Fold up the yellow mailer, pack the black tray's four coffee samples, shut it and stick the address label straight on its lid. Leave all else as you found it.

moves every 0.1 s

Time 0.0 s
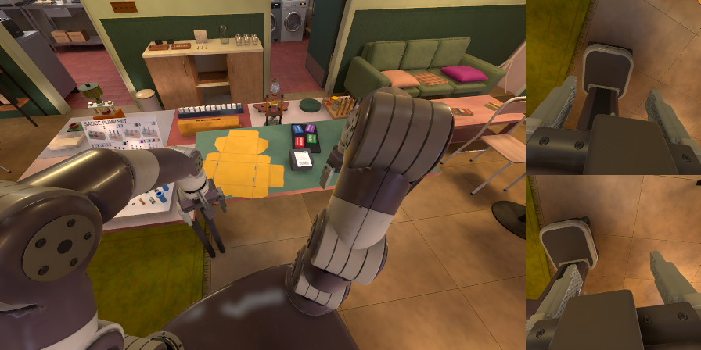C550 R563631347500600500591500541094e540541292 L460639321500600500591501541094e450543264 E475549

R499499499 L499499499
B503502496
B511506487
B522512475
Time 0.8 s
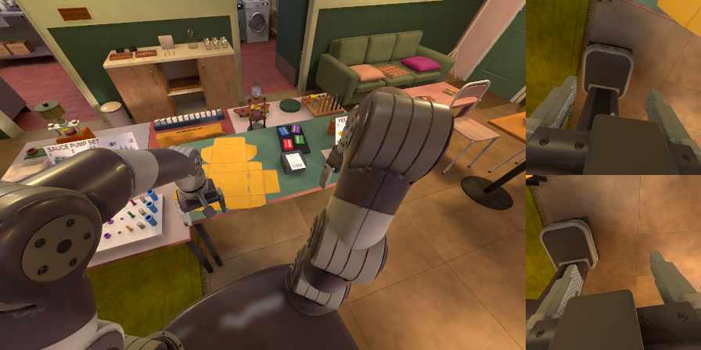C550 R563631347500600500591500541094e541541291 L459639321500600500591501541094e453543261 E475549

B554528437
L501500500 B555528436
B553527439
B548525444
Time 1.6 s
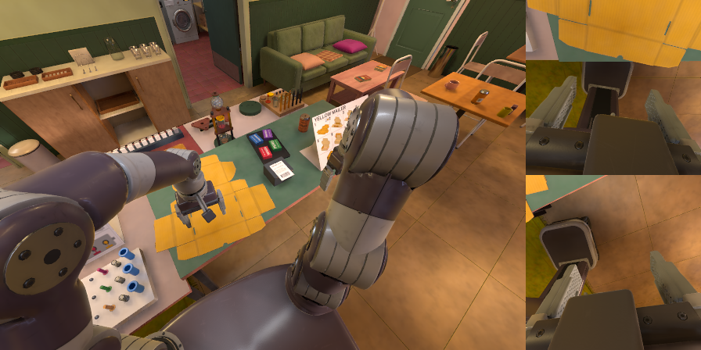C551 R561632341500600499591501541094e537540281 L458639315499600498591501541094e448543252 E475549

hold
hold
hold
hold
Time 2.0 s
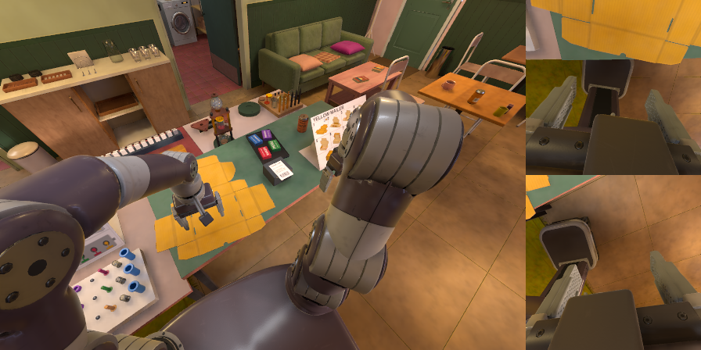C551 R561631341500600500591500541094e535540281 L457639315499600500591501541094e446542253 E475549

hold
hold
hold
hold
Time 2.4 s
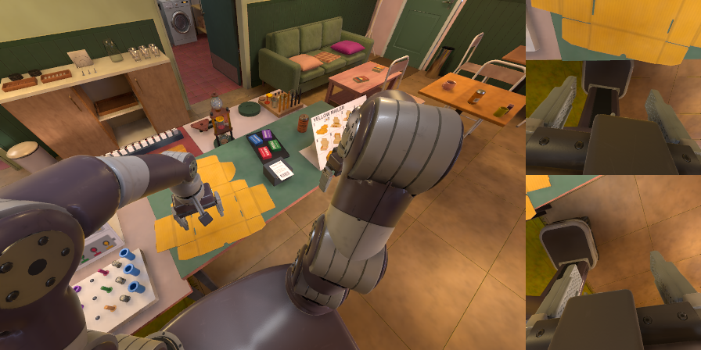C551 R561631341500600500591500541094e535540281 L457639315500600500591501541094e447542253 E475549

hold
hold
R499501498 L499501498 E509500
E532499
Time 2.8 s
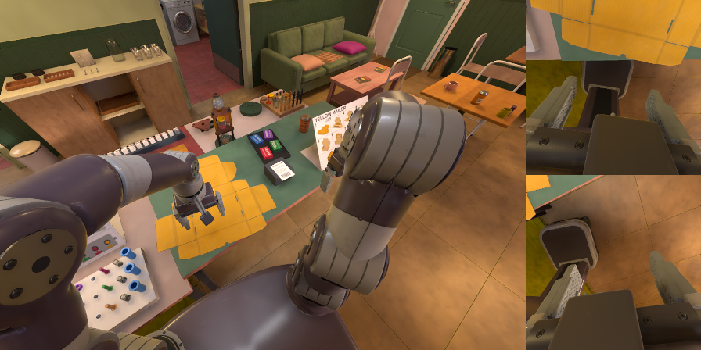C551 R563632340500600500592500539094e536540280 L459639316499600500592501539094e447542254 E477549

E561498
E582497
E584497
E563498
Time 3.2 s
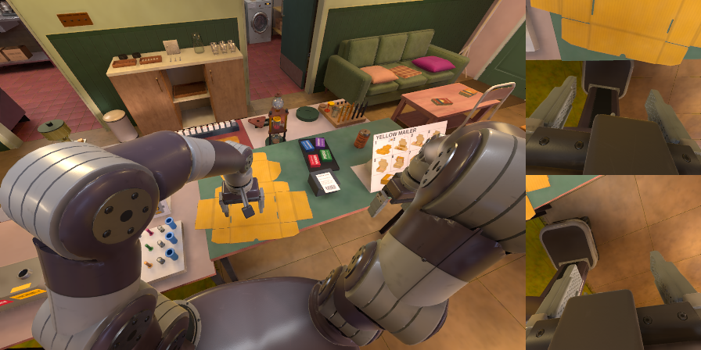C550 R596632314500600500600500507094e551540266 L490639325499600500600501507094e459543270 E495549

hold
hold
hold
L498501498
hold
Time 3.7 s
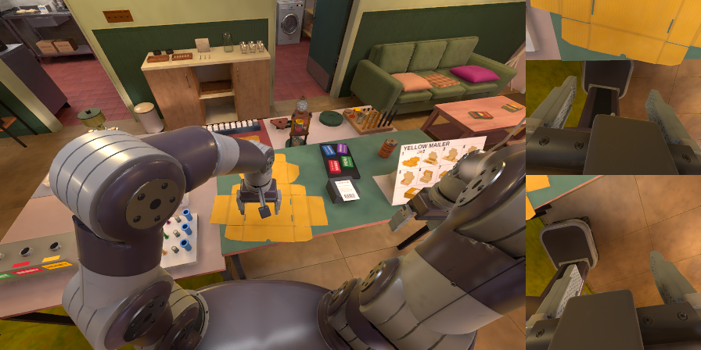C550 R603632306500600500600500499094e554540262 L498640325499600500600501499094e463543274 E500549

hold
R497500500500500500460 L497500501500500500460
R491500511501498499460 L491499511502499501460
R484500525502495498460 L484497523503498502460
R477499538503494498460 L477496535505497502460
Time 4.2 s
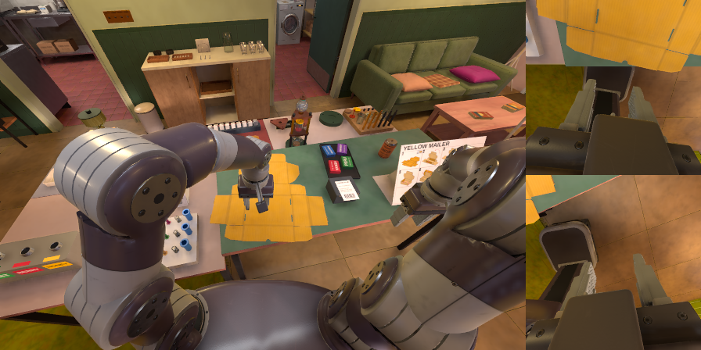C550 R599632312501600501600499503053e554540263 L495639331498600502600502500046e462543276 E500549

R472499547505494498460 L472494543506497502460
R469499551506496499476 L469493547507497501483
R467498552506497500500 L467492548507497501500
R466498552506499500500 L466492548508498501500
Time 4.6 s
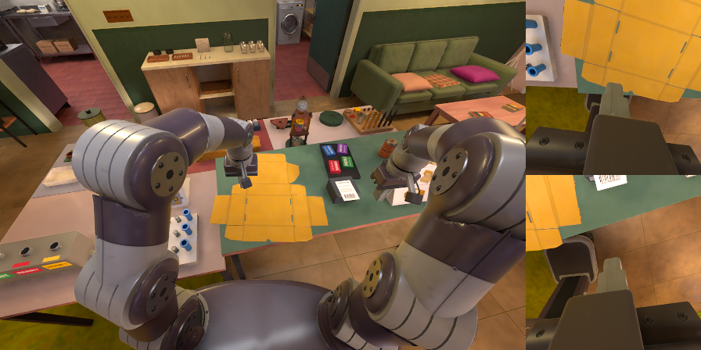C550 R588631334503600508599496509000e554542271 L483635351496599511600503505000e460545284 E500549

R466498552506500500500 L466492548508499501500
R465498552506501501500 L465491548508501501500
R465497551506503501500 L465491547507502501500
R465497551507504501500 L467492543506504500500
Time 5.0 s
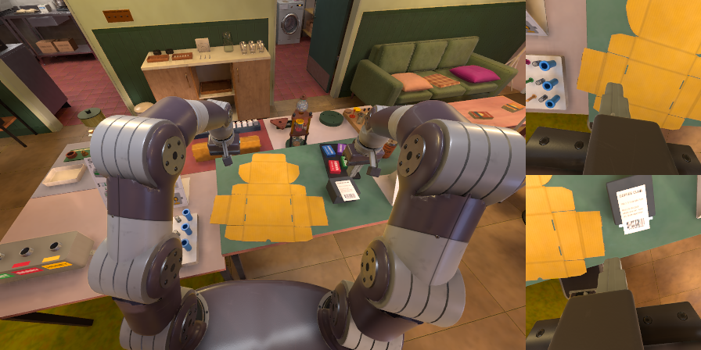C550 R573630357504599515600495507000e552545283 L469631373496598520600503505000e456550294 E500549

R465498550507505501500 L470493537505505500500
R466498546506505501500 L477495528504505500500
R469498541506504501500 L484497519503505501500
R476498531505504501500 L491498509
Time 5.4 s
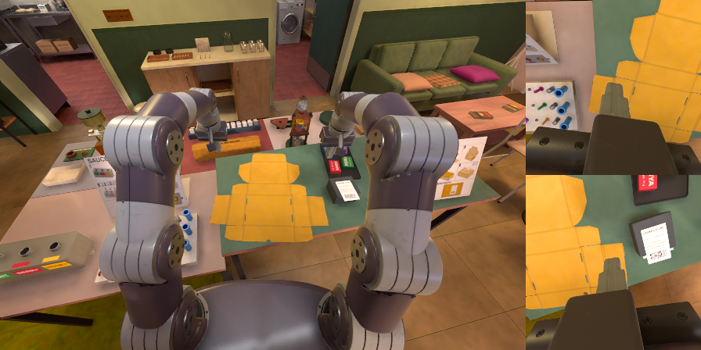C550 R560629378504597523600496500000e548552295 L459629387497597525600503498000e453554301 E500549

R483498520504503501500 L496499501501501500500
R491499509
L499501497
hold
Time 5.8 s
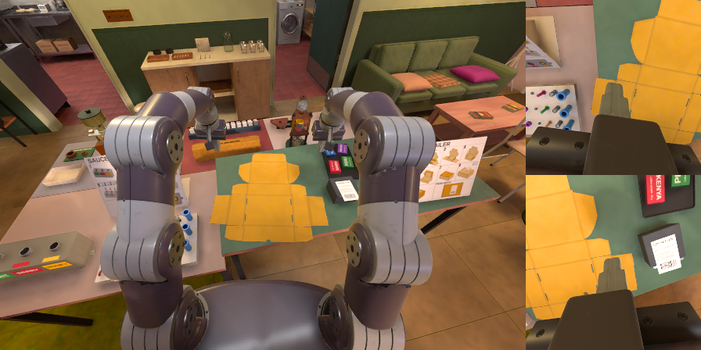C550 R556628384504597526600497497000e547554299 L459629388498597526600503497000e453554302 E500549

R498501498
hold
R498503498 L498504498
R499508498e506520516 L498509498e506518515
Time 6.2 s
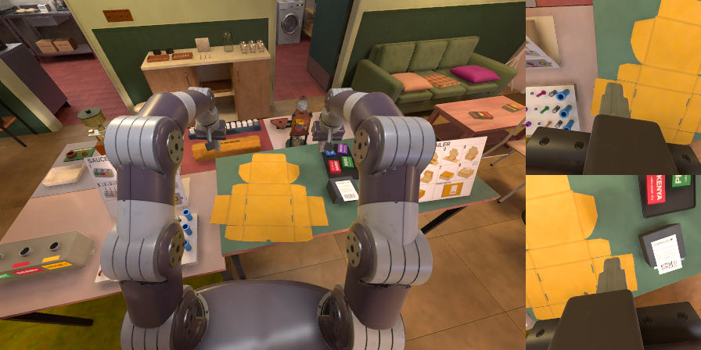C550 R556629384504597526600497497000e547554299 L459629388498596526600503497000e453555302 E500549

R499513498e506527515 L498514498e506525515
R498518498e506530515 L498518498e506529515
R498522499e506530516 L499523498e506530515
R498522498e506530516 L499523498e506530515
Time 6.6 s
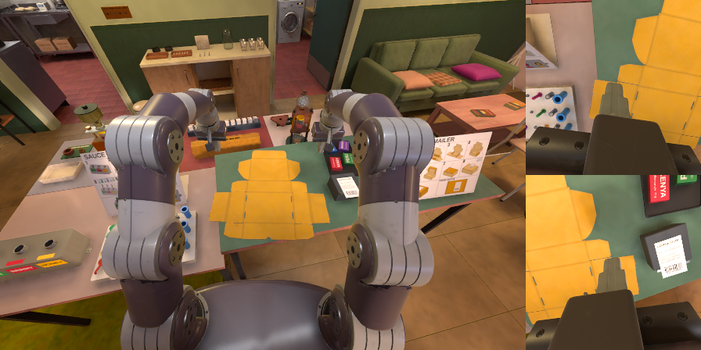C550 R556630384504597526600497497000e547555300 L459630388498596526600503497000e453555302 E500549

R499520498e506530515 L499520498e506529515
R499517498e506529515 L498518498e506528514
R499516498e506528515 L498517498e506528514
R498516498e506528514 L498517498e506528513
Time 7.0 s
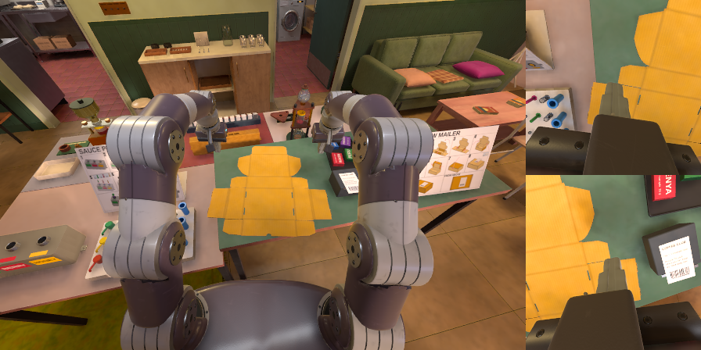C550 R556631384504597526600497497000e547555300 L459631388498596526600503497000e453555303 E500549

R498517498e506528514 L499517498e506528513
R498516498e506528514 L499516498e506528513
R499517498e506528514 L499517498e506528513
R499517498e506529514 L498518498e506528514
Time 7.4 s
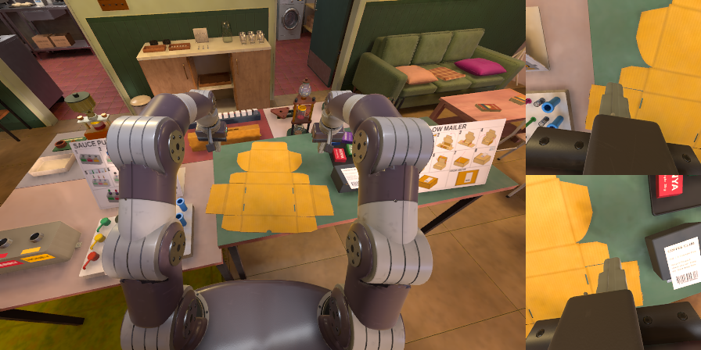C550 R556631384504597526600497497000e547555300 L459631388498596526600503497000e453555303 E500549

R499518498e506529514 L498518498e506528513
R498518498e505529514 L498518498e506528513
R498516498e505528514 L499516498e506528513
R498517498e505528514 L499518498e506528513
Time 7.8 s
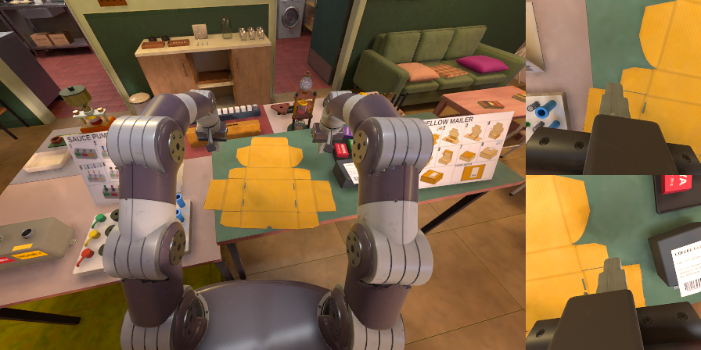C550 R556631385504597526600497497000e547555300 L459631388498597526600503497000e453555303 E500549

R499518498e506528514 L499518498e506528513
R499516498e506528514 L499518498e506528513
R499517498e505529513 L498518498e506527513
R498517498e505528514 L498518498e505527513
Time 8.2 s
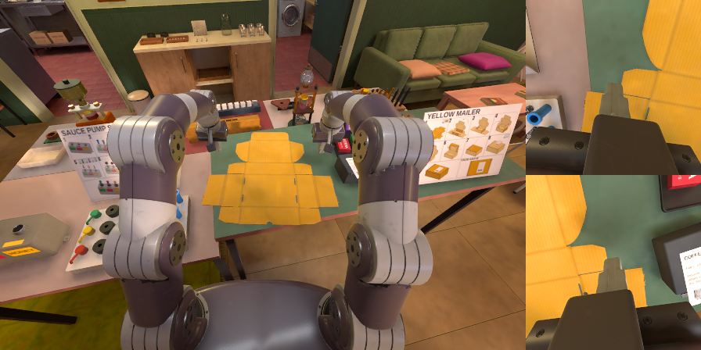C550 R556631385504597526600497497000e547555300 L459631388498596526600503497000e453555303 E500549

R498516499e505527514 L499517498e506527513
R499516499e505527514 L499516498e506527512
R499516498e505528513 L499516498e505527512
R499516498e505528513 L499516498e505527512
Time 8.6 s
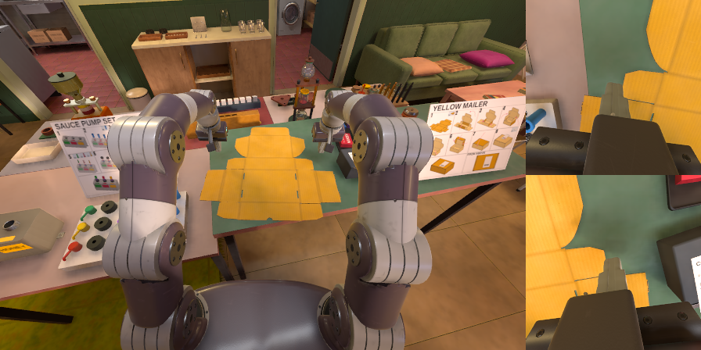C550 R556630385504597526600497497000e548555301 L459631388498596526600503497000e453555303 E500549

R499513498e505527512 L498514498e505527512
R499508498e505523512 L498509499e505523512
L499504498
hold
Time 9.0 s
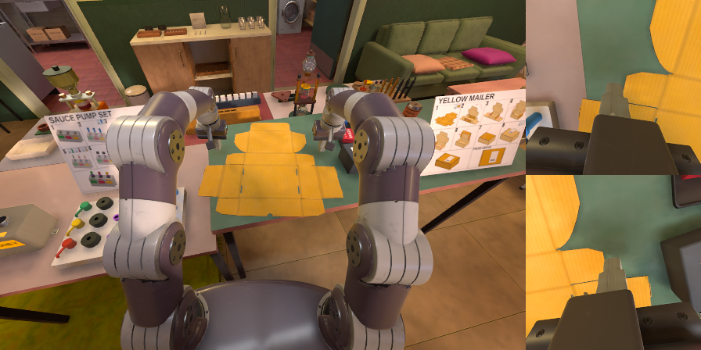C550 R556629385504597526600497497000e548555300 L459629388498596526600503497000e453555303 E500549

hold
hold
hold
R499516499 L500517499
R500531499500501499500 L501531499500501500500
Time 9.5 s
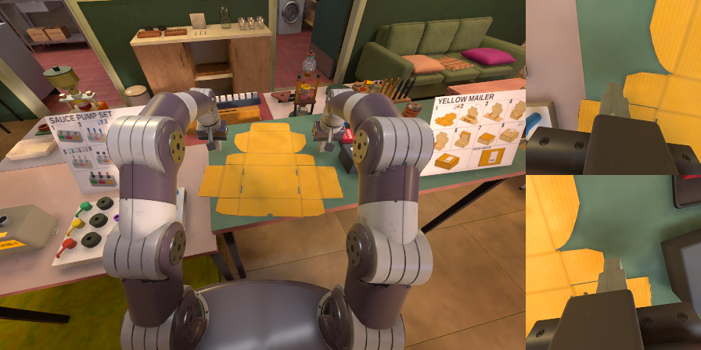C550 R557631385504597526600497497000e548555301 L460632389498596526600503497000e454556304 E500549

R501530499 L501531499
R500522498 L500524499
R499516497 L499518498
R499512497 L499513498
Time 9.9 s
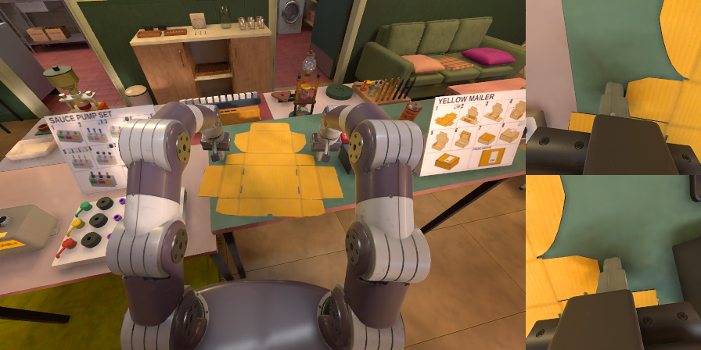C550 R557642385505597526600496496000e548558304 L460643389498597526600504496000e454559307 E500549

R499509498 L499508498
hold
hold
R496505498 L501504498
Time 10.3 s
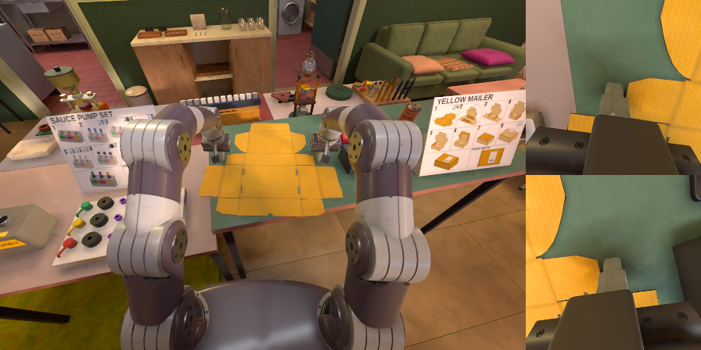C550 R557642386505596526600496496000e548558305 L460643389498596527600504496000e454559308 E500549

R493502498 L504502498
R489501498 L508501498
R488501498 L508501498
L505501498
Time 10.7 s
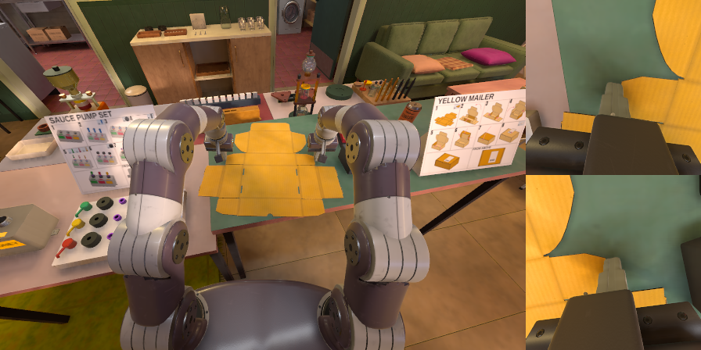C550 R554641385505597526600496496000e547558304 L463643389497596526600504496000e455559307 E500549

hold
hold
R494499500 L500500499
R492498502 L499498501
R490495503 L498495503
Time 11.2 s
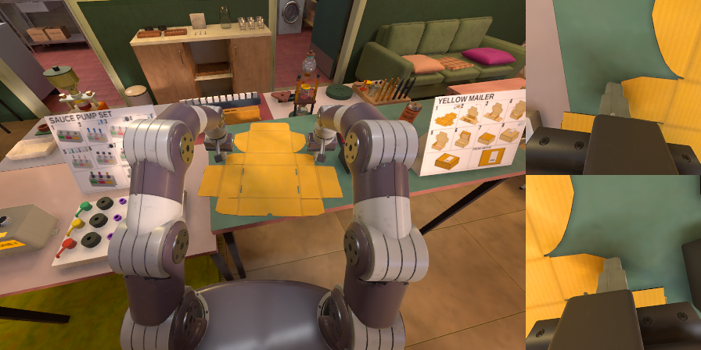C550 R554641385506597525600495496000e546558304 L462643389497597526600505496000e455559307 E500549

R488493503 L498493503
R487491502 L498492502
R485490502 L500490501
R484489501 L501489500
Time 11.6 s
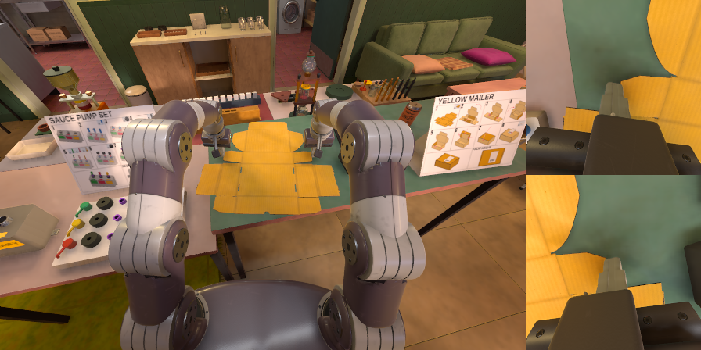C550 R551637387506596526600494496000e545558304 L461639391496596526600505496000e455559307 E500549

R483489500 L503489499
R483489499 L507490499
R485491499500500503500 L509492498500500497500
R497498499500500508500 L500498499500500492500
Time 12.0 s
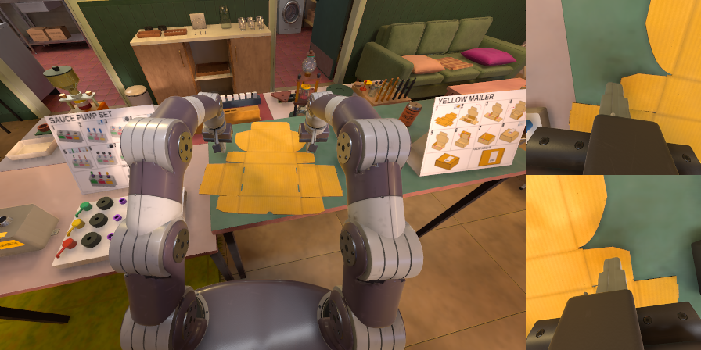C550 R545632388505597525600496496000e543557304 L463634391498597526600503496000e455558306 E500549

R507504497501500513500 L491504498500500487500
R510508498504500512500 L489509498503500487500
R507509498507501509500 L491509499506499490500
R505509497508501508500 L492508499508499491500
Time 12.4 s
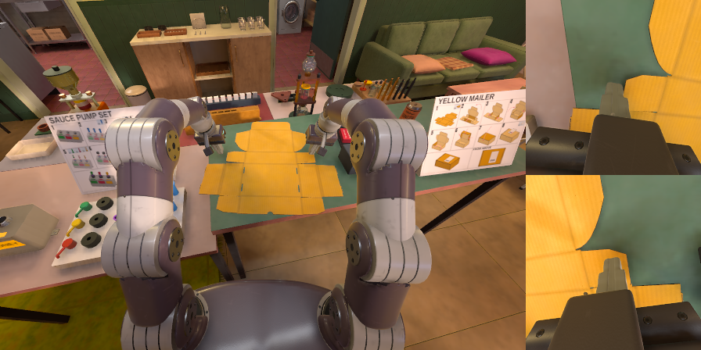C550 R549635387489594531599513496000e548556302 L460637391514594530599486496000e450557305 E500549

R504509498508501508500 L493509498508499491500
R503509499508502509500 L495511498507499490500
R501510498507502510500 L497511498507499489500
R497506498506502511500 L500506498506498489500
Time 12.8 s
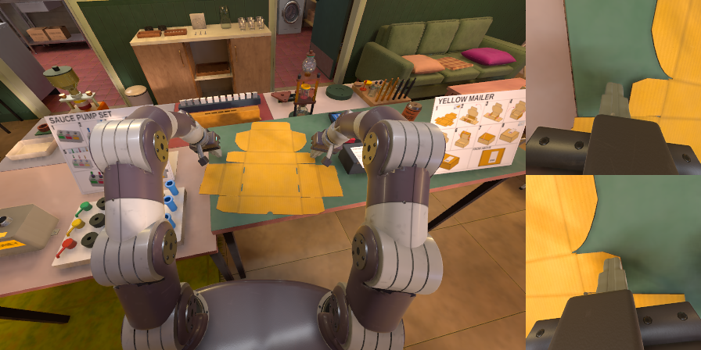C550 R550639387477588542596527496000e552556299 L458641391527587540596472496000e445557304 E500549

R494498498505501511500 L503499498504498489500
R494491498504501511500 L504493497503499488500
R493487499503501511500 L504488498502500488500
R489486499501500510500 L508486498501500490500
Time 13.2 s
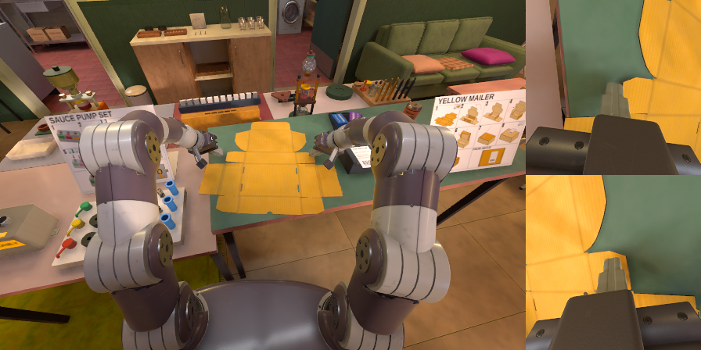C550 R548636387464580548590543496000e555556297 L460638391541580545590456496000e443557302 E500549

R485486499500499507500 L513487498500500493500
R481489499499499504500 L517490497499501496500
R478493499 L519494497498501499500
R479495499498499499500 L518496498498501501500
